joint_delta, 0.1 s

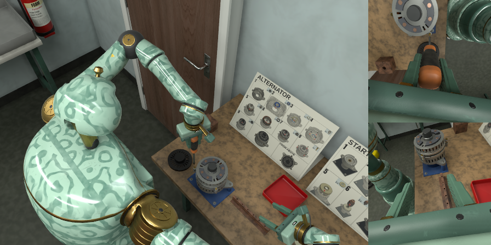R joints 60 74 -80 75 -58 95 -139, 395 -376 223, -2 88 -48, 100 2 -1, 60. L joints 117 4 -113 102 -92 79 -39, 360 -27 297, 1 2 -100, -96 27 0, 29. Torso joints 462. Base. Camera -71 -521 1283, 38 47 -80, 76 -65 -3

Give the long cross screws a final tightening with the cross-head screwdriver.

L499495497503492495531471
